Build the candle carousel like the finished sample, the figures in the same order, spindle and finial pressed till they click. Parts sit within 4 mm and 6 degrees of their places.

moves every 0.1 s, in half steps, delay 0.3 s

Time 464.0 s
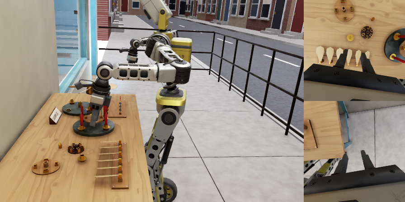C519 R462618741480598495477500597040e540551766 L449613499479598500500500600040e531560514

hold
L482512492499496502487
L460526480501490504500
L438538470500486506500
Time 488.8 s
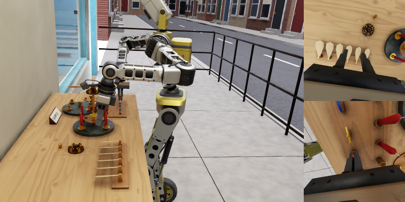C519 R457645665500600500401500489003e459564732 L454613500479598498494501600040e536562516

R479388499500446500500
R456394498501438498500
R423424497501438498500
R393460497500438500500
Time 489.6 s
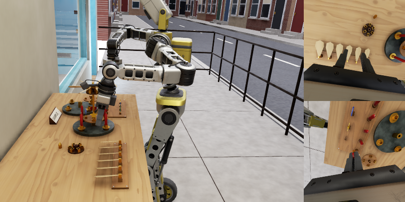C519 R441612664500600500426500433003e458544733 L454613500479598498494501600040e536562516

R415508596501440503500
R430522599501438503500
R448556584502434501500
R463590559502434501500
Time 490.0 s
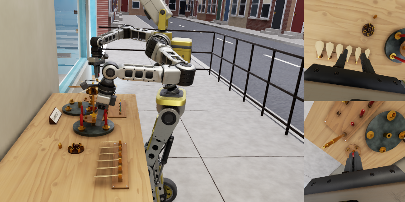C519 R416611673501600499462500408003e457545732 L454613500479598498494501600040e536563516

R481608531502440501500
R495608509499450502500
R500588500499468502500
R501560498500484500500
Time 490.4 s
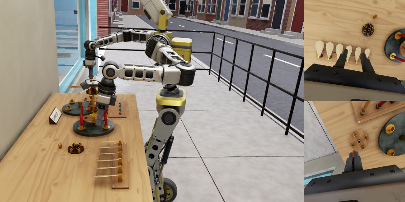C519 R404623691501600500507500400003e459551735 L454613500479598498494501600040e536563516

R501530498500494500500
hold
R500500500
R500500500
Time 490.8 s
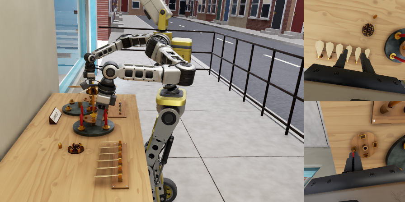C519 R404641692500600500533500405003e458561732 L454613500479598498494501600040e536563516

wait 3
R500502500
R500506500501500498500
R500510500
R501510498
R500510500
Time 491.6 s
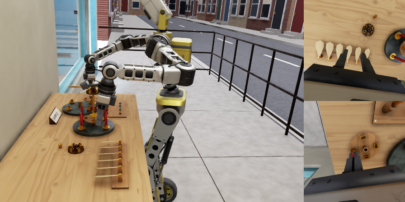C519 R404643692500600500533500406003e458562732 L454613500479598498494501600040e536563516

R500512500
R500512500
R500510500
R500508500
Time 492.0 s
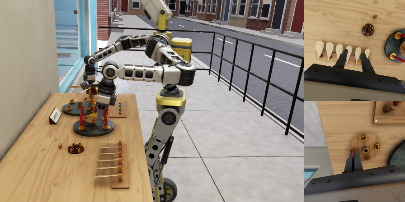C519 R404644692501600500533500406003e458563731 L454613500479598498494501600040e536563516

hold
hold
R500500500
hold
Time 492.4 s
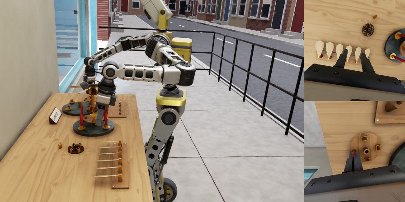C519 R404647692501600500533500406003e458564730 L454613500479598498494501600040e536563516

hold
hold
R500500500500500500510
R500500500500500500509
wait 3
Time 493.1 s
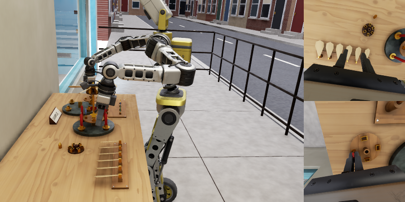C519 R404647692501600500533500406013e458564730 L454613500479598498494501600040e536563516

R500480500
R500456500
R498428499500508500500
R500412494500522500508
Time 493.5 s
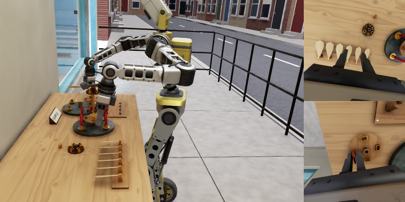C519 R404647692501600500533500406012e458564730 L454613500479598498494501600040e536563516

R504426457500540500500
R511460413500558500500
R514486384501562498500
R514494378500560500500
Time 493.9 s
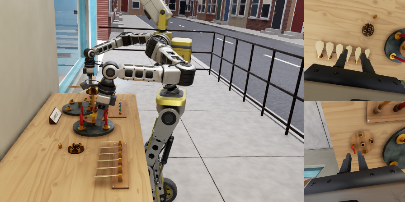C519 R404630691500600500522500402020e458557733 L454613500479598498494501600040e536563516

R524498379500562500500
R539500386500566500500
R563502403500572500500
R587502424500576500500e493494477
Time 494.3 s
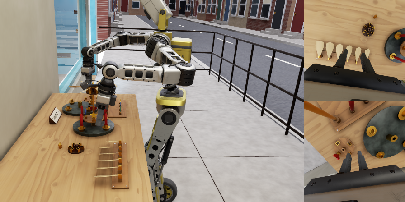C519 R407627666501600500478500402020e453555722 L454613500479598498494501600040e536563516

R606500456500572500500
R616498482499568502500
R621502503500564500500
R622504514500560500500
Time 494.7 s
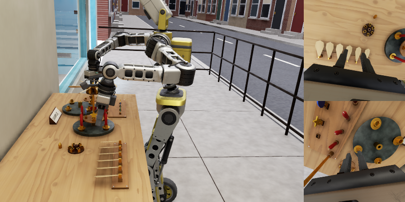C519 R422627647501600500432501427020e449556712 L454613500479598498494501600040e536562516

R611512515500558500500
R595520511499554497500
R559534507499538497500
R522542503501520498500
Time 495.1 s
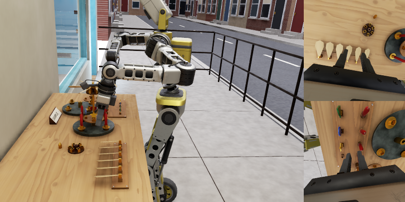C519 R448628648499600500406499465020e451555717 L454613500479598498494501600040e536562516

R504532501
R500512500500502500500
R500502500
hold
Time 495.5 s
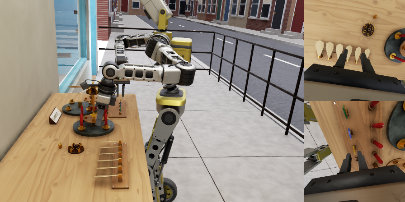C519 R458635649500600500401500488020e452561719 L454613500479598498494501600040e536562516

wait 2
R499526502
R501550503
R501550503
R500536500
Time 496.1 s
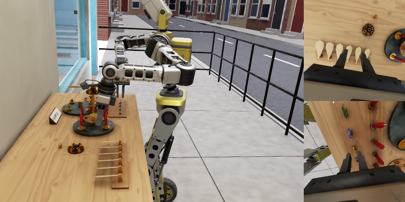C519 R458636649500600500401500488020e452562719 L454613500479598498494501600040e536562516

R500520500
R500506500502500501480
hold
R500500500500500500500
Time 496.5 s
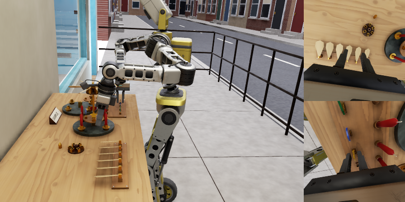C519 R459645650500600500401500488020e453568718 L454613500479598498494501600040e536562516

hold
R500496500
R500474500
R500448500500504500500
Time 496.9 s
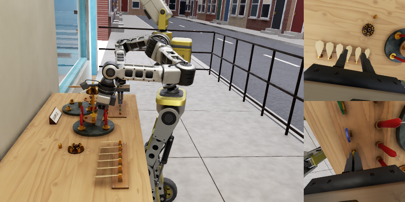C519 R459646650500600501401500488003e453568718 L454613500479598498494501600040e536562516

R498422499500518500500
R492406499500534500500e494448513
R459412497500548500500
R424430493500556500500
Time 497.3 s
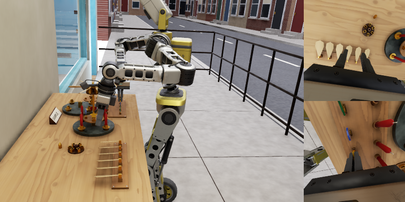C519 R459642650500600500401500488003e453565719 L454613500479598498494501600040e536562516

R397460492500554500500
R385486497500550500500
R384498518500552500500
R390500543500552500500
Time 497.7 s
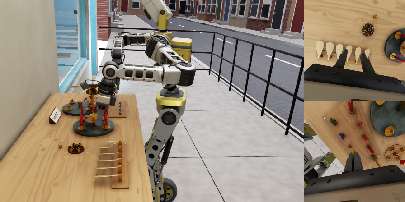C519 R450622649500600500402500522003e452556720 L454613500479598498494501600040e536563516

R406502571499550502500
R423506588501550503500
R437524593501554503500
R448546586500556500500
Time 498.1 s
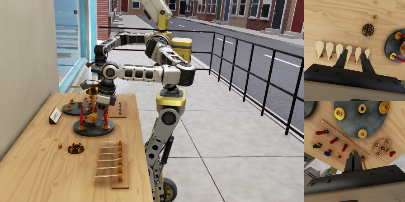C519 R429620651501600500415501553003e451555719 L454613500479598498494501600040e536563516

R469574555500550500500
R487588521502540501500
R499580502502526501500
R500556500499512502500
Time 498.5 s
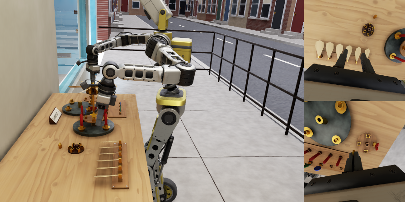C519 R411625671501600500447501585003e455558727 L454613500479598498494501600040e536563516

R500528500499504502500
hold
hold
R500500500
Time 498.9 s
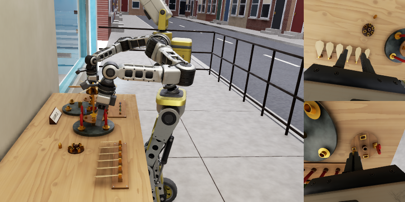C519 R410641674500600500466500594003e456566726 L454613500479598498494501600040e536563516

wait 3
R500502500
R502506501
R502510501
R502510501
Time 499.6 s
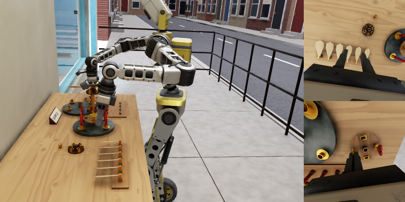C519 R410643674500600500467500594003e456566725 L454613500479598498494501600040e536563516

R500510500
R500510500
R500512500
R500514500
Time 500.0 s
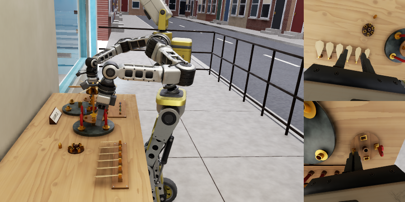C519 R410644674500600500467500594003e456567725 L454613500479598498494501600040e536563516

hold
R500502500
hold
hold
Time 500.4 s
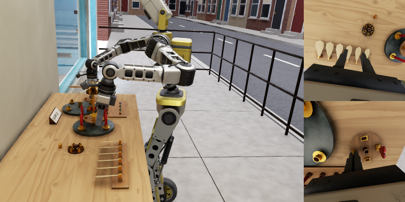C519 R410647674500600500466500594003e456569725 L454613500479598498494501600040e536563516

R500502500500500500510
R500502500500500500509
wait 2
R500484500
R500458500
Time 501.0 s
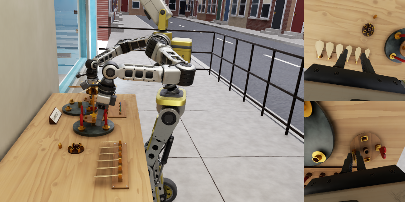C519 R410647674500600500466500594013e456569725 L454613500479598498494501600040e536563516

R499430497499492502500
R502410494499478502500e498446518
R514418467496460505508
R533450422496444507500
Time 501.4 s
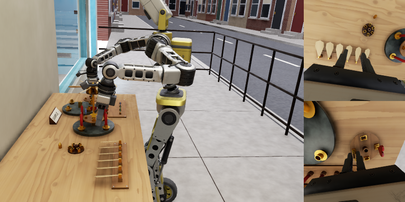C519 R410643674500600500467500594012e456567726 L454613500479598498494501600040e536563516

R549482392496436507500
R561496383494436506500
R576500395492436506500
R593500413490434505500
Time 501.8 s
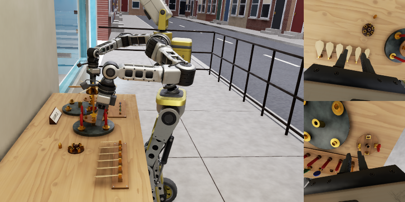C519 R413627666496600497442500581020e455558726 L454613500479598498494501600040e536563516

R610500436490436505500
R622502457490438503500
R622506476491442501500
R611514485492444499500
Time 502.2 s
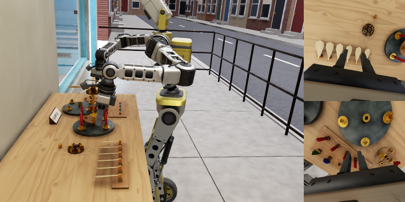C519 R427627646494599491413500550020e452559718 L454613500479598498494501600040e536563516

R580528489492456499500
R539544490494474498500
R510540495499488497500e501516492
R499520497
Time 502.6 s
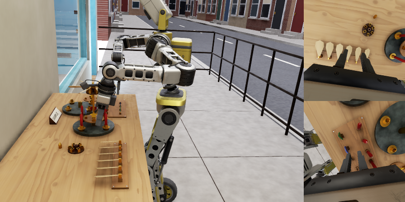C519 R455628637499598482400499501020e452562719 L454613500479598498494501600040e536563516

R498504499500500500500
hold
hold
hold
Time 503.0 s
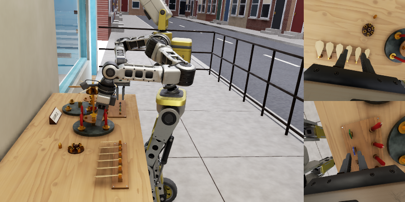C519 R460635636502598480401500488020e453566717 L454613500479598498494501600040e536563516

R501526496
R504550493
R504550493
R500534494
R499518496
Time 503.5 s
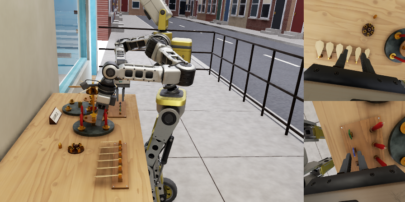C519 R460639635502598479401500488020e453567717 L454613500479598498494501600040e536563516

R501506498500500500480
hold
hold
hold
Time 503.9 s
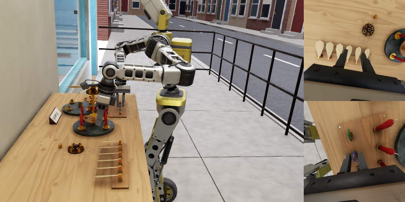C519 R461645634502598479401500488020e453572715 L454613500479598498494501600040e536563516

R499496502
R500474500
R500446500
R497414501500498500500
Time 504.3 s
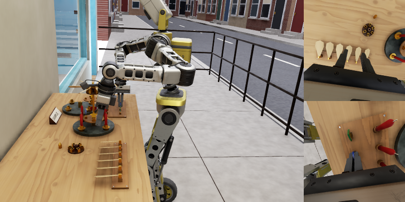C519 R460645634502598479401500489003e453572715 L454613500479598498494501600040e536563516

R486398504500494500500
R450412510500492500500
R409440518500492500500
R386468525501492498500
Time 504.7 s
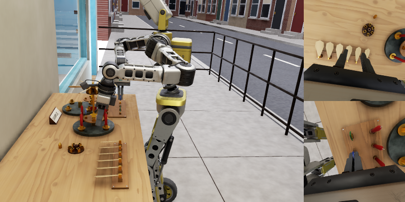C519 R460631635502598479401500488003e452566716 L454613500479598498494501600040e536563516

R380488529500492500500
R381498540500494500500
R385500552499494502500
R397500566499492502500
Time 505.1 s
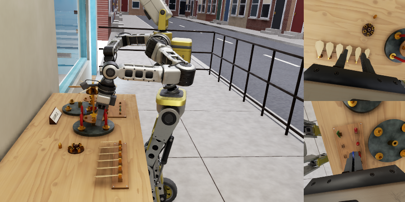C519 R444620638504598480402500482003e452557720 L454613500479598498494501600040e536563516

R406500582501492503500
R419502595502492501500
R429506603500492500500
R437518605499492502500
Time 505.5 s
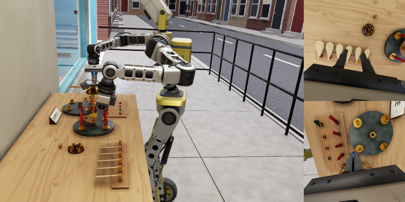C519 R419620649505598479403500477003e453557722 L454613500479598498494501600040e536563516

R446536598500492500500
R463568566502492501500
R481592530502494501500
R495588509502496501500
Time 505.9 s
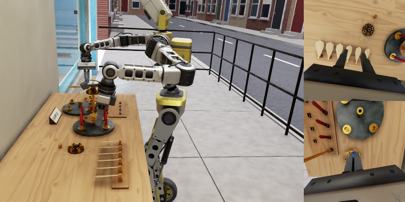C519 R402622673506598480404500471003e455558727 L454613500479598498494501600040e536563516

R499562502
R501532498499498502500
hold
hold
